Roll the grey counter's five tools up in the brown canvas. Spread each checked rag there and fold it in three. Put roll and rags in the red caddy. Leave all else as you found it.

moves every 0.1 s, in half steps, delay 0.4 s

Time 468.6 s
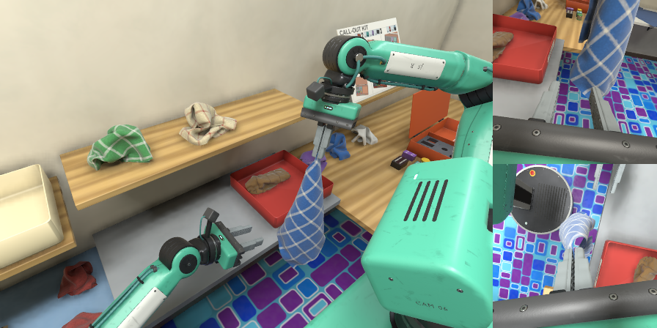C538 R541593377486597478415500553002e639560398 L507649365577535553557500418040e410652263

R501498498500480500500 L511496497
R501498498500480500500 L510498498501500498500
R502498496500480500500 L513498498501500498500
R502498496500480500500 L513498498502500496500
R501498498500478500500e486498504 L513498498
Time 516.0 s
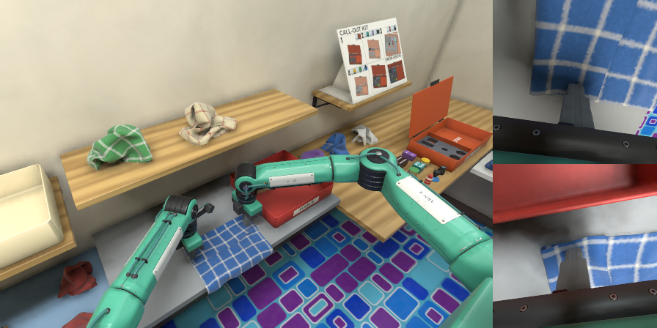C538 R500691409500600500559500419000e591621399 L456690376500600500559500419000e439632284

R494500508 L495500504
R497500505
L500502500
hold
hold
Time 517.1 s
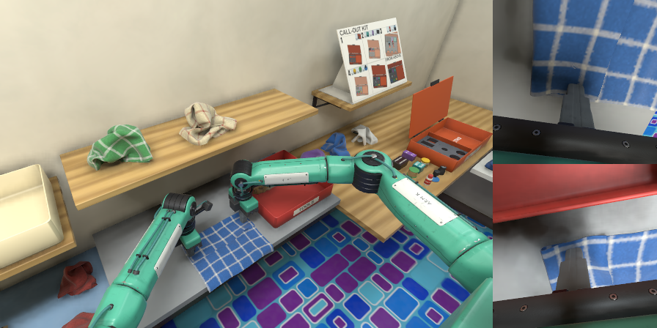C538 R497691413500600500559500419000e587622397 L455690378500600500559500419000e440632286

hold
hold
hold
R504498497 L500498500
R506494497 L500496500
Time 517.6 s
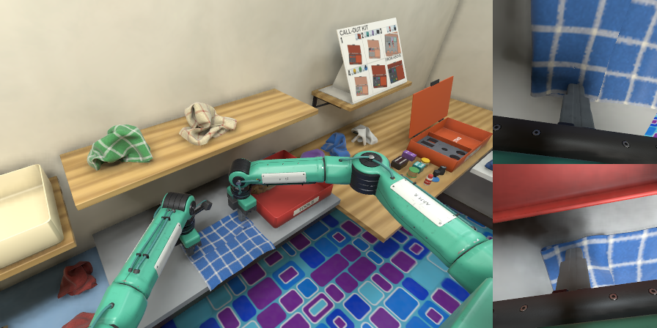C538 R496691414500600500559500419000e586622397 L454690379500600500559500419000e440632286

R508492497499500502500 L502492501
R509488496 L504486502
R513486493500500500530 L504482500502498501530
R515484490504500502500 L509482491505498503500
R517484484504500505500 L516484483508500506500
R523486474508500506500 L521486473511500508500
R528486468511502508500 L526486464513500509500
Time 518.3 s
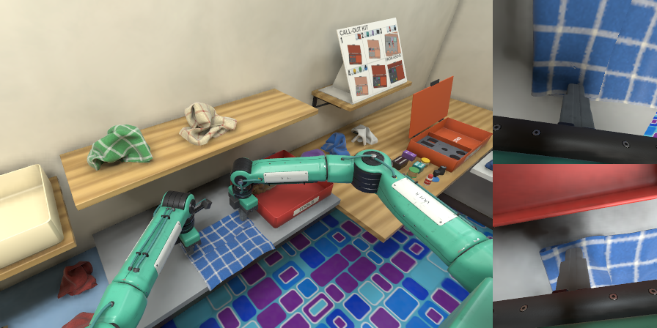C538 R497690413500600500559500419000e589621398 L454688380500600500559500419000e440631287

R530486461515500510500 L530486460513500509500
R530486460515500510500 L530488460515500510500
R530490460514500512500 L528490460516500513500
R528492460516500513503 L526492464516500513503e484492467
R526494464520500513500 L524496467518500514500
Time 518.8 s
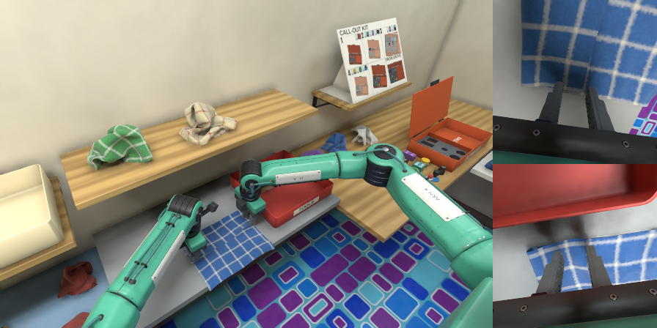C538 R503686407494600508558510419030e600616401 L459685373493599510559513420030e435630277

R524498467520500513500 L521500468519500515500
R523500469519500515500 L522502471519500515500
R521502473521500516500e517496502 L519504472519500515500
R521502473523500517500e511498501 L520504475519500515500
R519502472523500517500e512500502 L518504474521500516500
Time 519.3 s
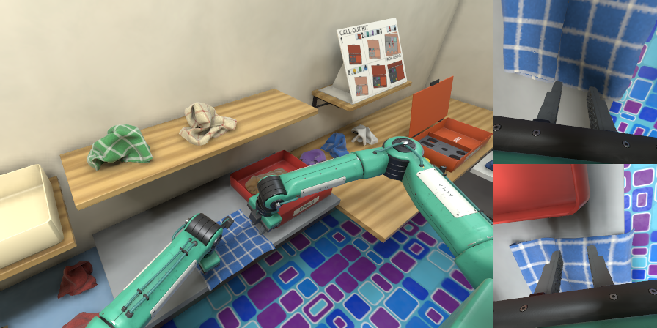C538 R511684397482595525556531423033e610613403 L467683363480594527556533424033e430629267

R521504473521500516500e504512500 L518502474521500516500
R518500474519500515500e502514501 L518500474519500515500
R518502474521500516500 L518502475519500515500
R518504475523500517500 L517506477520500517500
R515508481521502516500 L514508482520500517500
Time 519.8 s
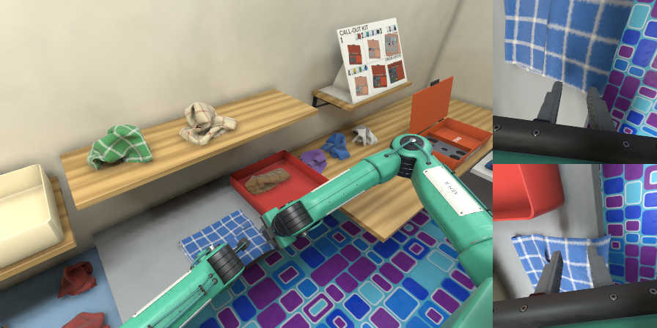C538 R516685390469585542550552431033e614612403 L472684357469585543550553432033e429631263

R509510487521502516500 L510512489521500516500
R507514490522500514500 L506514492521500516500
R505514491522500514500e479520500 L504514493519500515500
R504512493519500512500e469498495 L503512495516500513500
R503510495515500510500e461474493 L505510496513500509500e504522502
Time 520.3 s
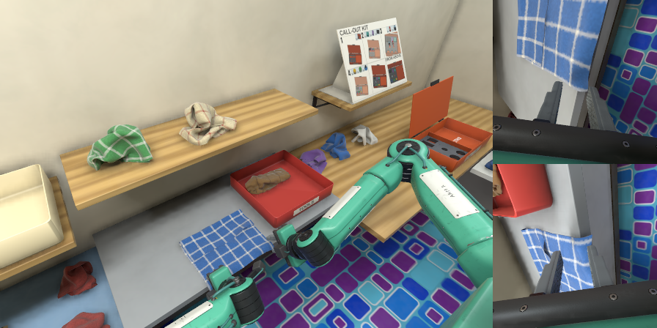C538 R520686384457570558540572443033e614617404 L476685351457569558541572444033e428635260

R502504496510500507500e463466492 L502506496510500507500e503508504
R501498498e472466492
Re487484495
hold
R503500499500500500500
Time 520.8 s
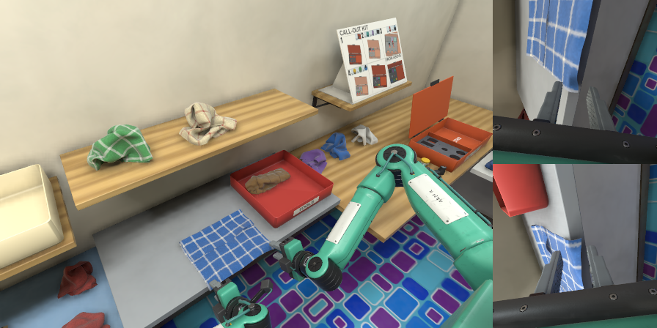C538 R521691382450552569531585458033e607619403 L477689349450553568531585458033e429643260

hold
hold
hold
R499500502 L499500502
R494502506503500499500 L494502506502500501500
R493504510 L493504510
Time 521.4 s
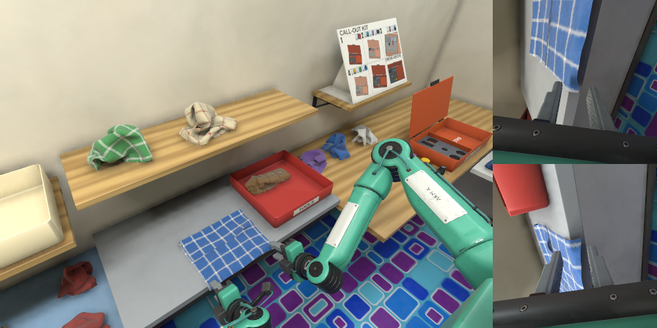C538 R521691382449550570529587459033e603615402 L477689349449550570530586459033e430643261

R492506511 L492506511
R491506513e496492500 L491506513
R491504513e494490499 L491506513
R493502510e495498497 L494504511
R495504509e496502498 L495502509
hold
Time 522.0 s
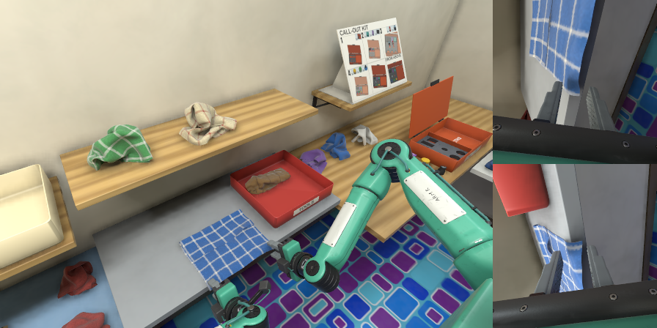C538 R520692384449550570530587460033e603615402 L475691352448550570529587460033e430643261

R500498500 L500498500
hold
hold
hold
R502492501 L502492501
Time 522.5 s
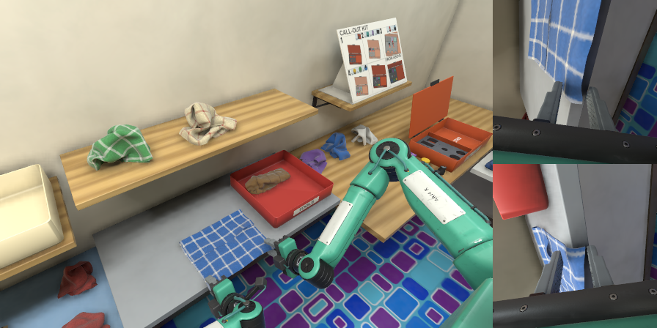C538 R518693387449550570530587460033e601614401 L473692355449550570529587460033e430643261

R503488499498500499500 L502488501499500497500
R504486497 L504486497
R503488495 L503488495
R503488495 L503488495
R503488495500500500495 L505488496500500500495
R505488496 L504488497
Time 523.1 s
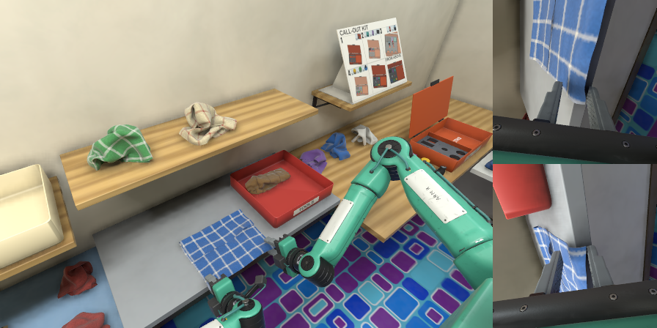C538 R518692387449550570530586459033e602613401 L473691355449550570530586460033e430643261

R504490497499500502494 L503490499502500501490
R500494500
R499498502500500500494 L500498500500500500494
R500502500 L500502500
R504504497 L501502498
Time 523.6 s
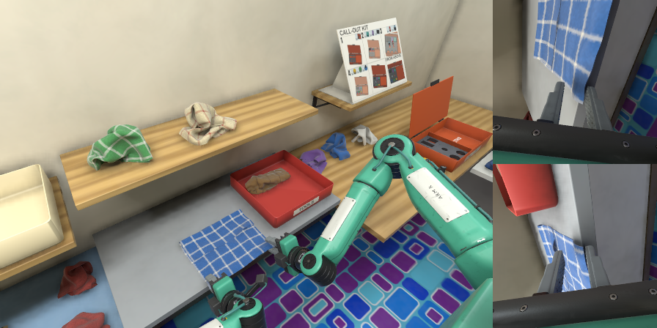C538 R518689386449551570530586459021e603611401 L474688354449550570530586460022e429641261

R504502497
hold
hold
R502502496502500501494 L502502496499500502494
R502504496502500501484 L503504495499500502492
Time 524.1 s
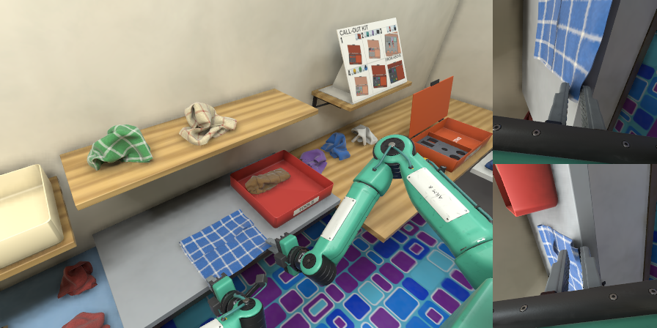C538 R518689386449551570530586459015e603612402 L474688354449550570530586460016e429642260

R503506495 L505506496499500502495
R503504495 L505506496
R502502496
hold
hold
hold
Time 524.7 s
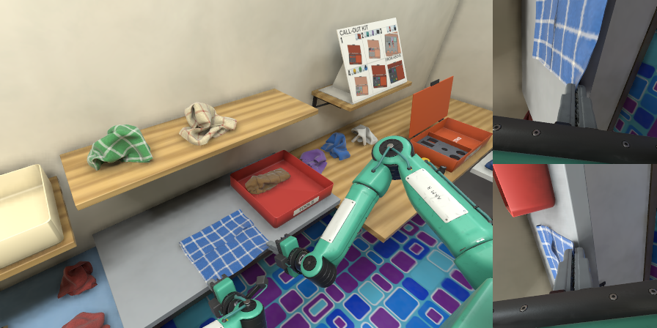C538 R518690386449550570529587460002e603613402 L474689353449550570529587459002e429642261

hold
R501496498 L501498498
R500494500498500499500 L500494500499500497500
R498488504496500495500 L496488503496500495500
R496482507494500494500 L495482504494500494500
R493476510490500493500e511466497 L493474510490500493500
R490470515487500491500e514458496 L490470515487502491500
R488468519485500490500 L486468518486500488500
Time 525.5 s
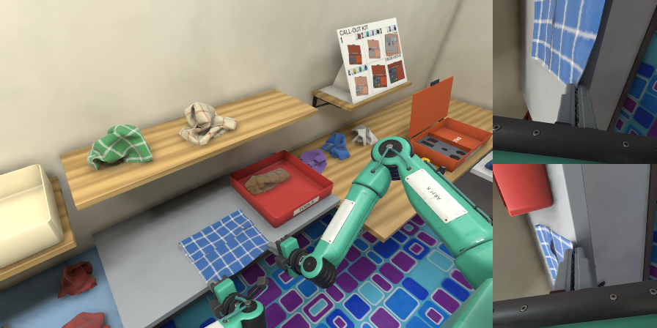C538 R518691385449550570530586459002e603613402 L474689353449551569530586459002e429642261

R487470520485500490500 L485468519486500488500
R484472521483500489500 L486470522486500488500
R484470521484500487500 L486470522484500487500
R484472521484500487500 L484472521483500489500
R484474521483500489500 L483474523485500490500e502472513
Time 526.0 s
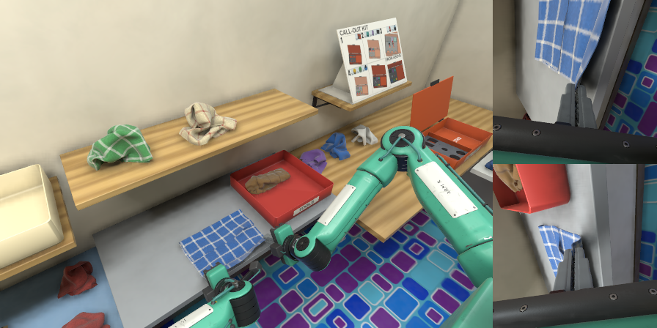C538 R516684389454561564536579451002e606604401 L471683357454561564536579450002e428635260

R482478525483500489500 L482478525484500487500e503470515
R482480526483500489500e493484492 L482480526482500486500
R482484526482500486500 L482482526482502486500
R480486525482500486500 L482486526484500487500
R480496525481500488500 L480494525483500489500
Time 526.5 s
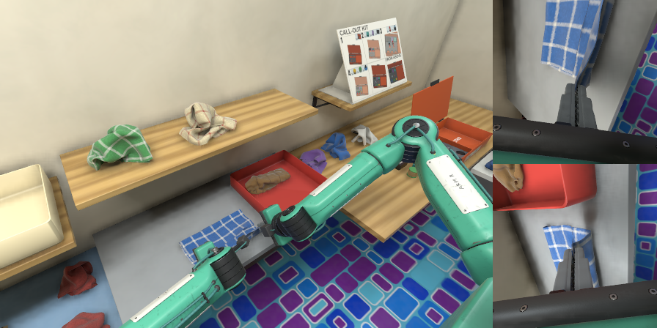C538 R511677395461575553544566439002e609595399 L466676363461575553544566439002e428627262

R479502527483500489500 L479500527483500489500
R482508526483500489500 L482508526484500487500
R482512525483500489500 L482514525486500488500
R482516525485500490500 L482516525485500490500
R483518523485500490500 L482518525485500490500
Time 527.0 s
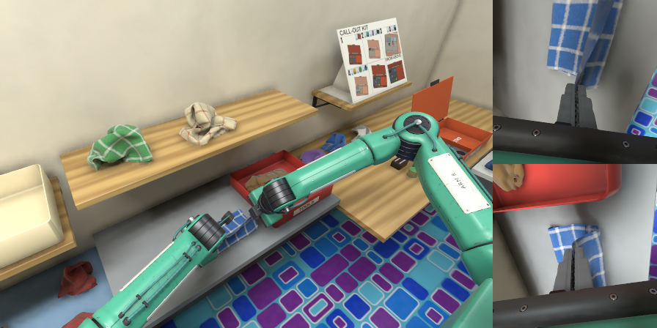C538 R504674404473588538552547429002e605594398 L460673372473588538552547429002e431622269

R485520519485500490500 L484520521485500490500
R486520518486500488500 L487520516485500490500
R488520514488500489500 L488518514487500491500
R491518513487500491500 L491518513489500492500
R491518513487500491500 L492518511487500491500
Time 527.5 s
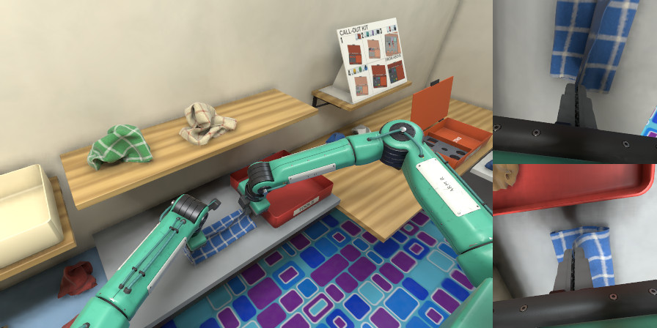C538 R499678411482596524556530423002e597601398 L454677379483596524556529423002e435624278

R492518511487500491500 L492518511487500491500
R493516510485500490500 L492516511486500488500
R494514508483500489500 L493512510486500488500
R494510506485500490500 L494508506485502490500
R496508507486500488500 L495506504485500490500
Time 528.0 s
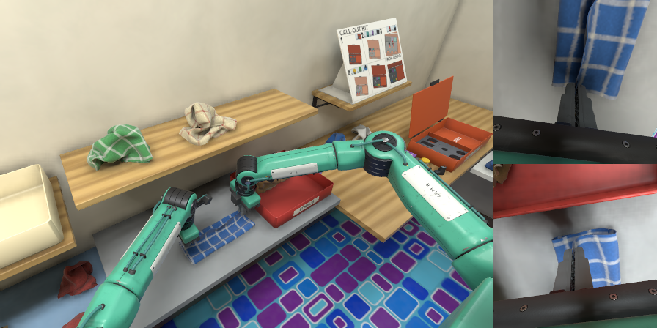C538 R496684415491599512558515420002e590607397 L451683383492599512558514420002e438627284

R497504505488500489500 L498504504487500491500
R497504501490500493500 L498504504489500494500
R500500500495500497500 L499502502495500497500
R503498499496500498500 L501500498498500499500
hold
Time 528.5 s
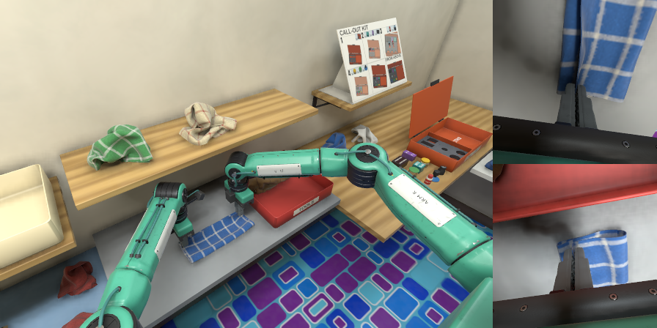C538 R493688418502600497559497419002e580614394 L449686386503600497559496419002e445629293

hold
hold
hold
hold
R501498498500500500510 L501496498500500500510
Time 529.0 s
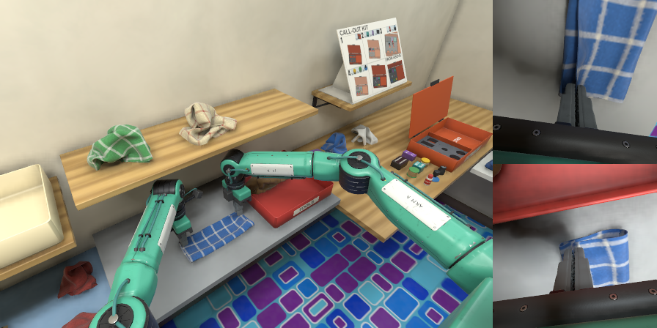C538 R493688419506599492559490420002e576617392 L448688386506599492558490420002e448630297

R500498500500500500524 L500496500500500500524
R498498504 L498496504
R497496505 L495496504
R495496504502500501500 L494494506
R496496507504500502500 L494494506501500503500
R497496505507500504500 L497496505506500506500e503494504
R498496504511500506500 L498498504510500507500
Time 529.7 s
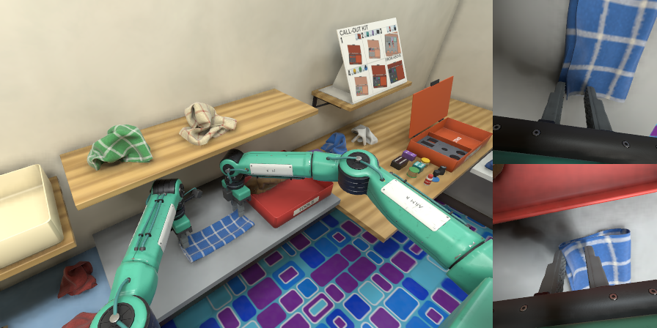C538 R492689420506599492559490420026e575617391 L448687387506599492558490420026e449630298

R498496504515500510500 L499496502515500510500
R499496502519500515500 L500494500519498512500
R503494499519500515500e529478513 L501492498519500515500
R504490497519500515500 L502490496519500515500
R505488496519500515500 L503490495520500513500
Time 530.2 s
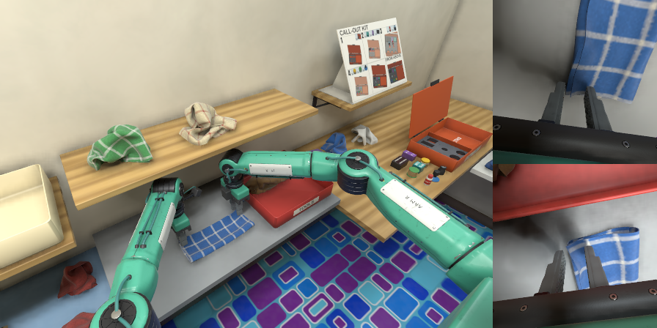C538 R491688421503600497559495419026e575616391 L446687389503600496559495419026e448628297

R505490496519500515500 L503490495520500513500
R503490495518498514500 L504490497519500515500
R503490495516498513500 L504490497518500514500
R503492495511500508500 L503492495511500508500
R504494497507502504500 L502496496507500504500
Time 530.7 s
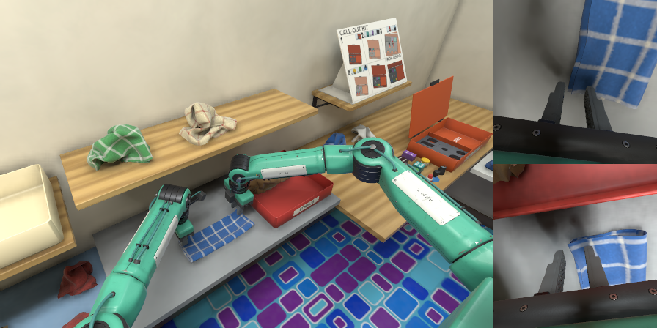C538 R491687421490598515558518421026e585609395 L446685389490598514558517420026e441627288

R503496499504500502500 L501498498
hold
hold
R501498498
hold
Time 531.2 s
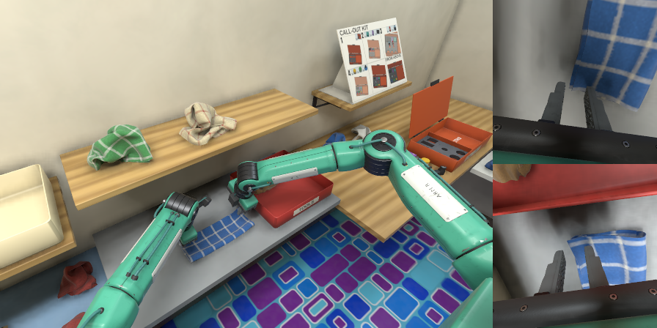C538 R491685420480594528556534424026e591604397 L447683388480594528556534424026e437627282

hold
R502498496500498500514 L503498499500498500514
R502498496501494498500 L503498499501494498500
R502498496504486497500 L505498498502486496500
R501498494506480494500 L508496497503478495500e505500507
R500496491505476491500 L512496499506474494500
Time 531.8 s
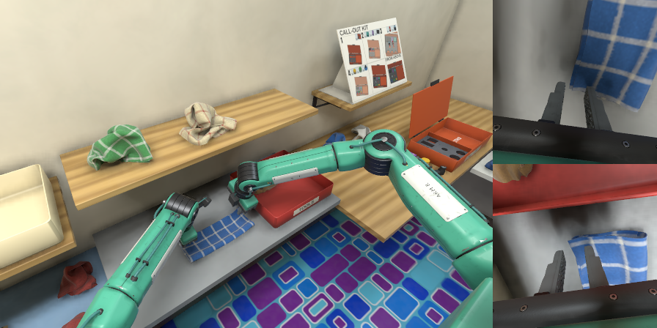C538 R491685421480594528556534425026e591605397 L447683388480594528556534424026e437627282

R500496491505472491500 L512496499506470492500
R500498491506470492500 L511498497505470491500
R500496491506470492500 L510496498505470491500
R500496491505470491500 L512498499505470491500
R500496491506470489500 L512496499506470492500e503500506
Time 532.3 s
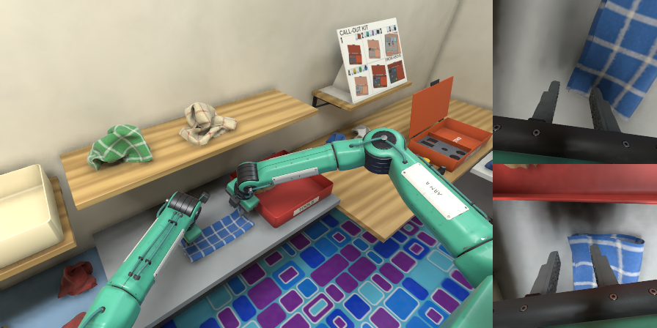C538 R491685419480594527570533437040e590603397 L448683388480594527570533437040e437627282

R500498491507470490500e491504495 L512496499506470492500
R501496489506470492500 L513496498505470491500
R501492489505470491500 L513494498505470491500
R503498490505470491500 L511500497505470491500
R501498494505470491500 L508498497505470491500
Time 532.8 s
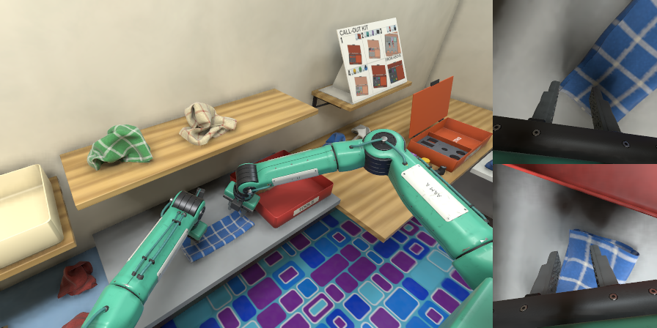C538 R491685417481594527588529462040e590604396 L451683388480594527588530462040e438628283

R501500494505470491500 L508500497505470491500
R502500492505470491500 L506500497505470491500
R504502493503470490500 L506502494505470491500
R505502496503470490500 L504502493503470490500
R505502496505470491500 L503502495503468490500
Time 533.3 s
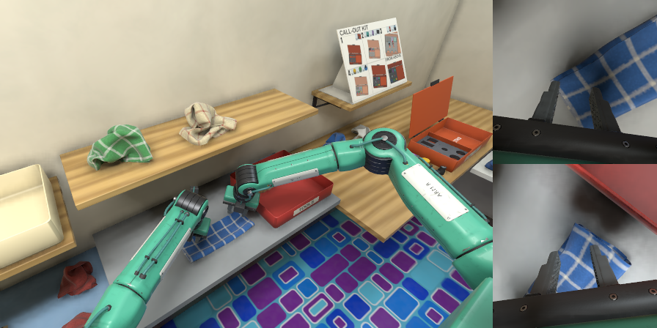C538 R490684415481595526597522494040e590603396 L454683388481595525597522494040e438629284

R506502494505470491500 L505500496502468492500
R506502494503470490500 L506500494502470492500
R505502496503470490500 L506502494505470491500
R505502496503470490500 L503502495505470491500
R504502493503470490500 L503502495502470492500
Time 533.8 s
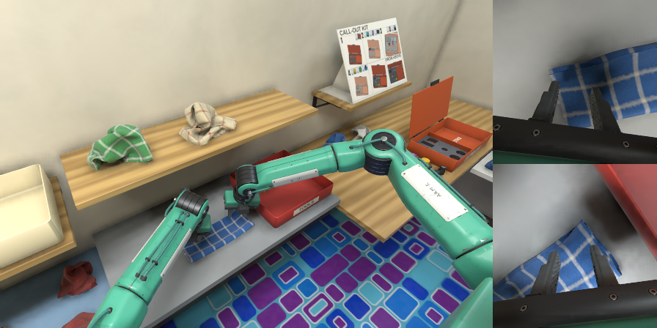C538 R491685414482595524597513521040e590604396 L454684387482596523597513521040e439631284

R504502493502470492500 L505502496502472492500
R505502496504474493500e494502499 L505504496504476493500e500502504
R504504497503482495500 L503504495503482495500
R502506496502490496500 L502506496502488496500
R504510497501496498500 L503510499
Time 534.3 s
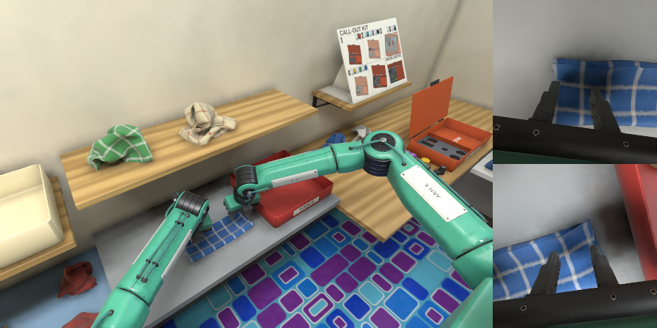C538 R492686412484596521586503551040e590606397 L455685386484596521586504551040e439634284

R503510499 L503510499
R503508499 L502508496
R501504498 L502504496
L501500498
hold
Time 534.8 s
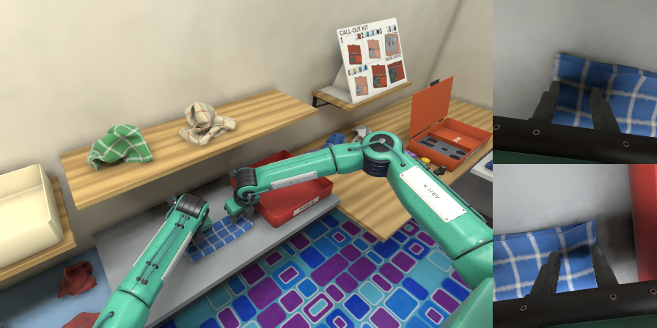C538 R492689412485597521581500559040e589606396 L456687385484597521581500559040e439635284

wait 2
R503500499 L503500499
R502502501 L500504500
R500504500 L500506500
R500506500 L500506500
R500506500 L500506500
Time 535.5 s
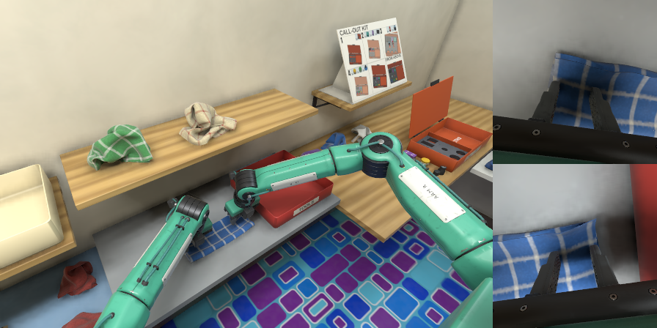C538 R492690412485597521581500559040e589606396 L456688385484597521581500559040e439635284

R500506500 L500506500
hold
R500506500 L500508500
R500508500
L502506501
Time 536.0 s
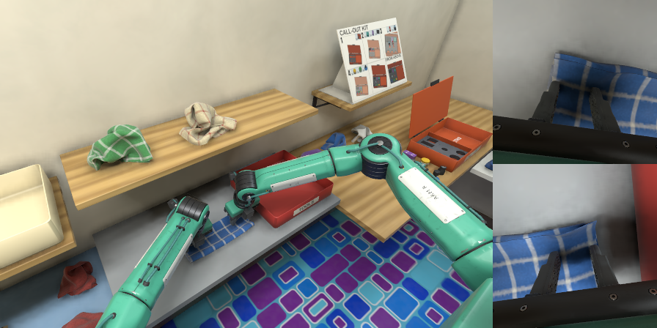C538 R492691412485596521581500559040e589608396 L455689386484597521581500559040e439636284

R496506498500500500495 L504506502500500500495
R495506497 L505508503
R496508495499500502490 L505508503501500498495
R497506494 L505506503
R497506494497498501496 L507506504499500497494
R495508493 L507506504
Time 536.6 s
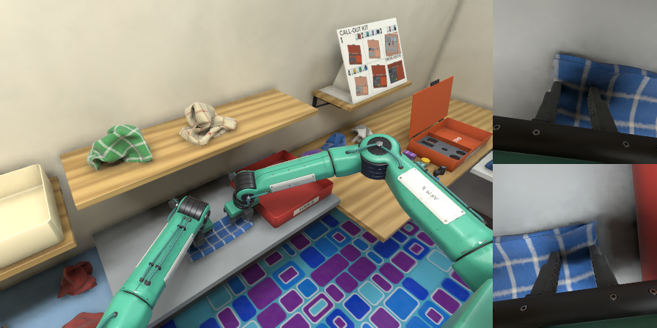C538 R491691412485596522581499559035e588608396 L456689386483596521581501559036e440636285

R495506493500500500494 L507506504500500500495
R495506493 L507506504
R496508495499500502495 L508506502501500498495
R496506495 L508508502
R497506494498500499492 L507508504501500498492
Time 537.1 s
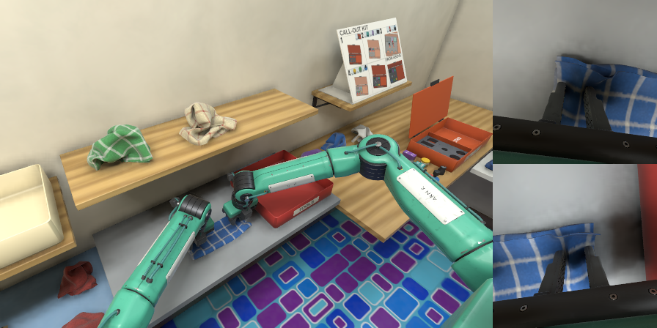C538 R490691411485596522581500559020e587608396 L457689387484597520581501559021e440636286

R497508494498500499492 L505506503500500500492
L504508500500500500495
R499508497499500502495 L503508499501500498495
L503506499499500497495
R501506498 L503508499498500499495
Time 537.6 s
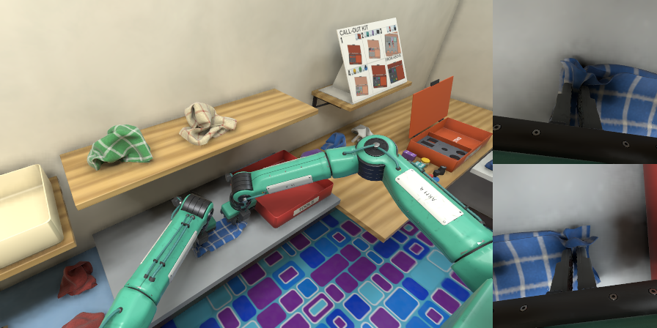C538 R489691411485597521581499559007e586608395 L458689388484597521581501559011e441636287

L503508499500500500500
hold
hold
hold
L503506499
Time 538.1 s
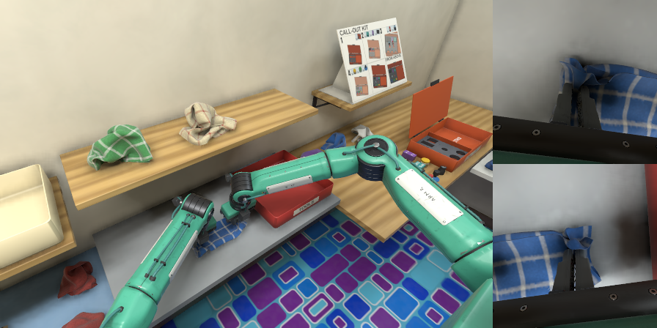C538 R489691410485596521581500559003e586608395 L458689388484597520581501559009e441636287

R501504498 L503504499
R502500496 L501500498
R504496497 L502496496
R504490497 L503490495
R505484496 L505484496
R505482496 L505480496
R505482496 L502482496
R504482497 L502482496
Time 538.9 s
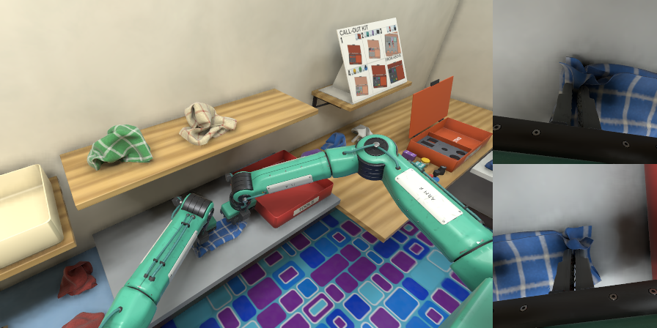C538 R489690410485597521581500559003e586608395 L458689388484597521581500559009e441636287

R502482496 L503482495
R502484496 L502486496
R504488497 L502488496
R504492497
L501494498
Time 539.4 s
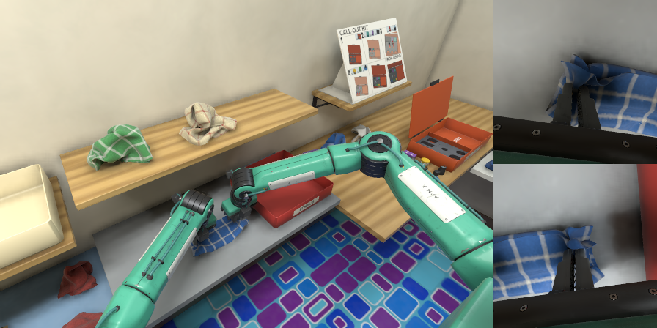C538 R490686410484597521581500559003e588605396 L459684387484597521581500559009e440634286

hold
hold
hold
hold
hold
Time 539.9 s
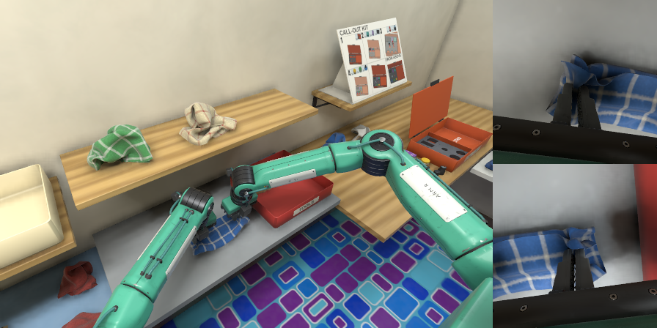C538 R490684409484597521581500559003e588604396 L459682387484597521581500559009e440633286

L501500498
R503500499
R502504501 L500504500
R500508500 L500508500
R500512500 L502512501
R499514502 L502512501
R499514502 L499514502
R499512502 L499514502
R500510500 L500512500
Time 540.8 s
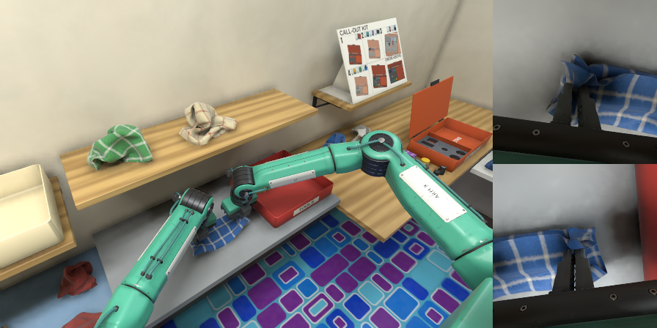C538 R490685410484597521581500559003e588605396 L459684387484597521581500559009e440634286

R500508500 L500508500
R500506500 L500504500
hold
hold
hold
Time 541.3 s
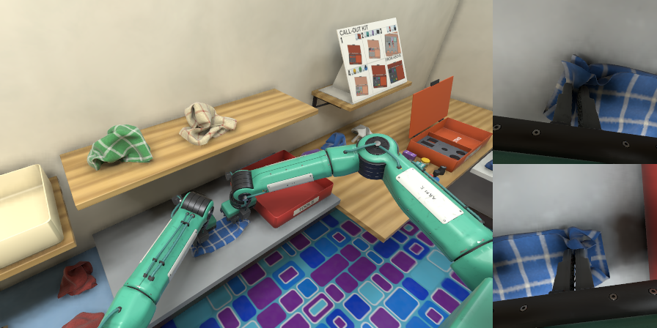C538 R489689410485597521581500559003e587607396 L458688388484597521581500559009e441636287

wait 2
R501500498
hold
R501500498
R504500500500500500511
R509500505
R511500506500500500513
